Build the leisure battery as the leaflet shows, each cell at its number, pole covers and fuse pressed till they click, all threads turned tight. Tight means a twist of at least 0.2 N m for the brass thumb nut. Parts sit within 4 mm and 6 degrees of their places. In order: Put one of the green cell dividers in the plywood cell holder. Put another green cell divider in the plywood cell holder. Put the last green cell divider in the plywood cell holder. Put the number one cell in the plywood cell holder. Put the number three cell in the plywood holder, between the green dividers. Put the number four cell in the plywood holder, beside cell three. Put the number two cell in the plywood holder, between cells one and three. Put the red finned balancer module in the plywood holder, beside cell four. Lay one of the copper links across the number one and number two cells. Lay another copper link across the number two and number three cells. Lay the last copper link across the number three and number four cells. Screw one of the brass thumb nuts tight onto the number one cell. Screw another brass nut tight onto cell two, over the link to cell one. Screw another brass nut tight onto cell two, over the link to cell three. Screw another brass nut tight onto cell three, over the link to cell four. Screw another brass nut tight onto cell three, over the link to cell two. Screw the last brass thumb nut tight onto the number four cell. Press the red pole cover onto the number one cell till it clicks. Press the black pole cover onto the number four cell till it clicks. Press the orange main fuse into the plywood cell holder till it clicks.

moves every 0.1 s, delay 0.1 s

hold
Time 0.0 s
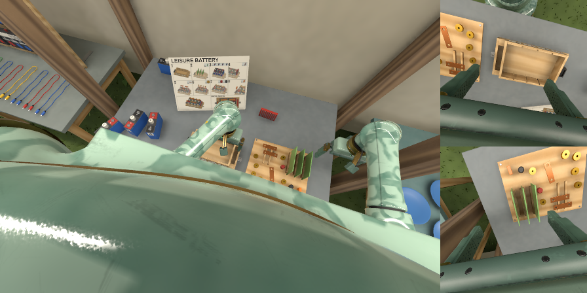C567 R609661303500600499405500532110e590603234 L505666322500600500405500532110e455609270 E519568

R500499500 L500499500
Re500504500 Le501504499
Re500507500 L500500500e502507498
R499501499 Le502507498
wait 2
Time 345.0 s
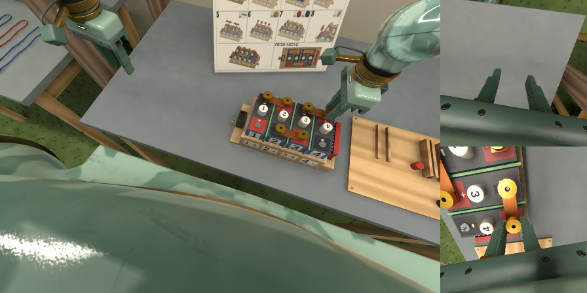C567 R574598317499600501527500596024e611505268 L438584340500600500410500544043e379533300 E519568

R500501500500499500510
hold
hold
hold
R499499499500491500500
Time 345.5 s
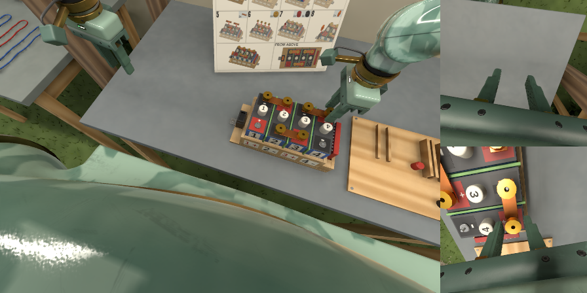C567 R574599317499600500526500596034e611505268 L438584340500600500410500544043e378533300 E519568

R499499499500476500500
R500499500500461500500
R501500500501451500500
R500500499501446500500
R500500499500444500500
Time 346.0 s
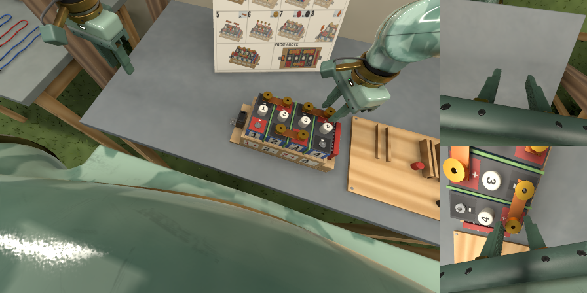C567 R574599317499600501475499597034e614509267 L438584340500600500410500544043e379533300 E519568

R500499500500444500500
R500499500500445500500
R500500499501444500500
R500500500501444500500
R500500500500444500500
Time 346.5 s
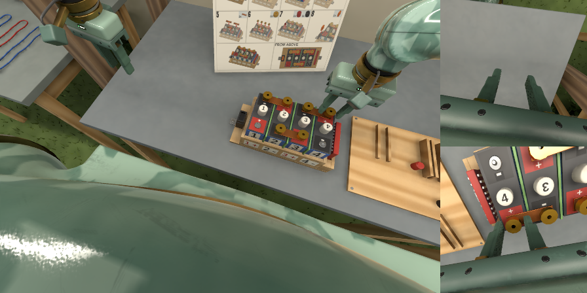C567 R574599317499600501404499527034e618518265 L438584340500600500410500544043e379533300 E519568

R500500500500444499500
R500500499501444500500
R500499499501444500500e503511498
R500499499500443500500
R499500500500444499500
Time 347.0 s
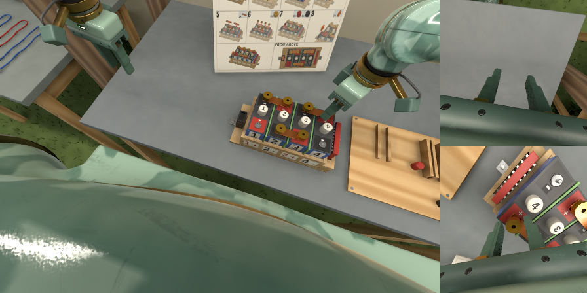C567 R574599317499600501428500431034e620525264 L438584340500600500410500544043e378533300 E519568

R500500500501444500500
R500499499501444500500
R500500499501444500500
R500500500500444499500
R500500500500444499500e501508498
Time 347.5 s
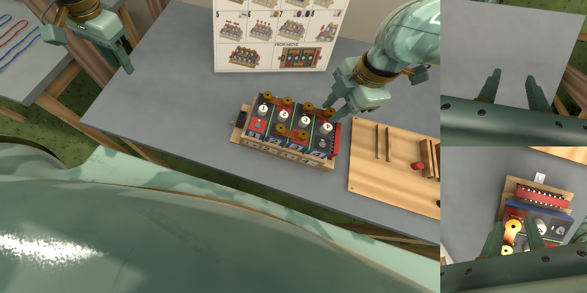C567 R574598317499600501523501403034e621532263 L438583340500600500410500544043e378533300 E519568

R500500500501444500500
R500499500501444500500
R500500499500444500500
R500499500500444500500
R500499500501444500500
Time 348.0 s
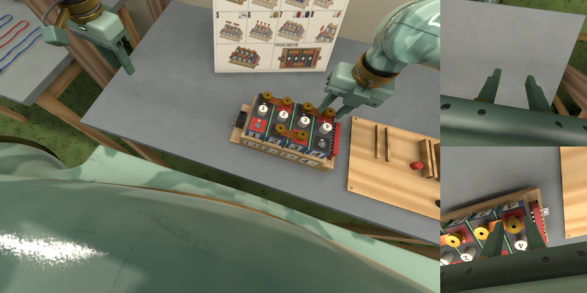C567 R574599317499600500596501471034e621538262 L438584340500600500410500544043e379533300 E519568

R500499499501451500500
R500500499501461500500
R500500500500475500466
R500500500500489500500
hold
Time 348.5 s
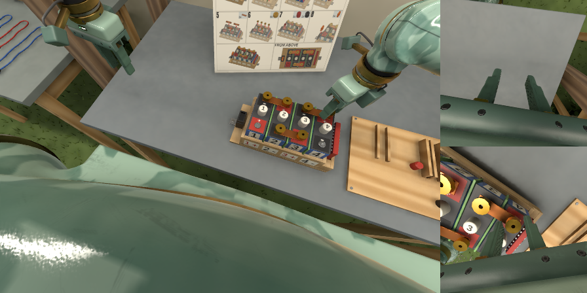C567 R574599317499600500588501548025e621543262 L438584340500600500410500544043e379533300 E519568

hold
R500500500500510500500
R500500500500526500500
R500500500500540500500
R500500500500551500500
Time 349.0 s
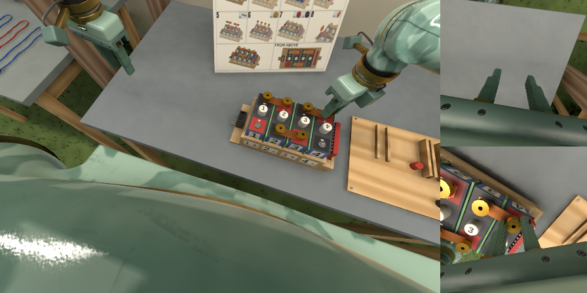C567 R574599317499600501594501534024e621542262 L438584340500600500410500544043e379533300 E519568

R500500500499557500500
R500500500499558500500
R500500500500558500500
R500500500500559500500e500485501
R500500500499559500500
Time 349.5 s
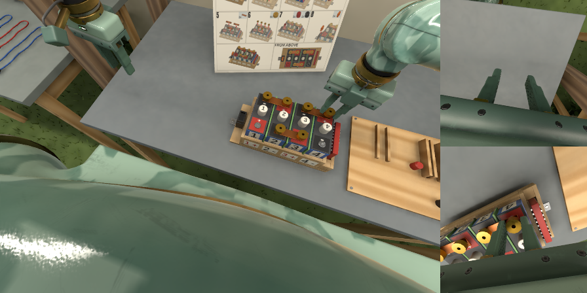C567 R574599317499600501578501438024e622536263 L438584340500600500410500544043e379533301 E519568

R500500500499559500500
R500500500500558501500
R500500500500558500500
R500500500499559500500
R500500500499559500500
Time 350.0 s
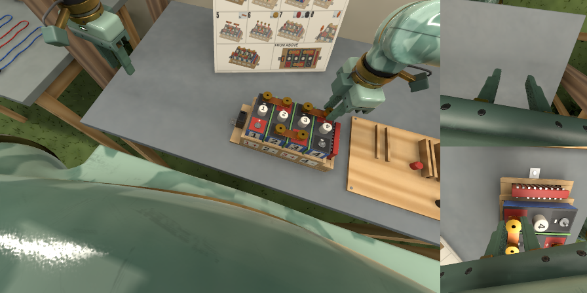C567 R574599317499600501482501402024e621529263 L438584340500600500410500544043e379534301 E519568

R500500500500558501500
R500500500500559501500
R500500500499559500500e495484504
R500500500499558500500
R500500500500558501500
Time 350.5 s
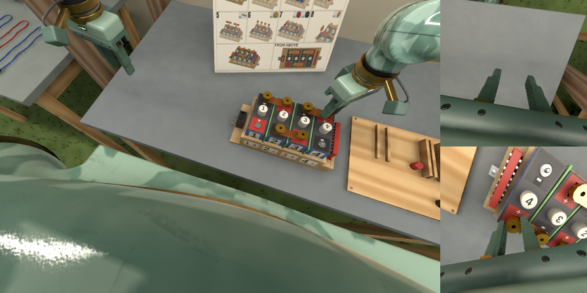C567 R574599317500600501404500470024e619522265 L438584340500600500410500544043e379533301 E519568

R500500500500558501500
R500500500500558500500
R500500500500558500500
R500500500499558500500
R500500500499559500500
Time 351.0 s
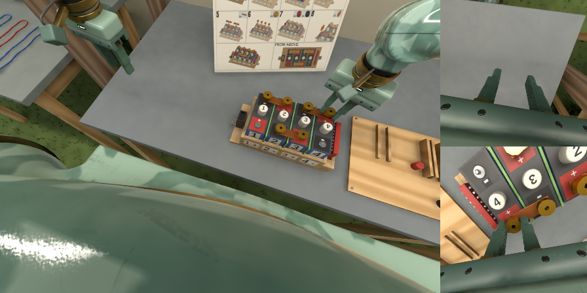C567 R574598317500600501429499570024e616514266 L438583340500600500410500544043e379533300 E519568

R500500500500552500500
R500500500500541500500
R500500500500526500500e494490502
R500500500500511500500
hold
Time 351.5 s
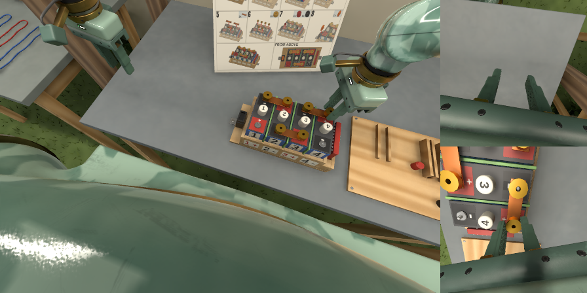C567 R574599317499600501504499600024e613507267 L438584340500600500410500544043e379533300 E519568

hold
R500500500500500500510
hold
hold
hold
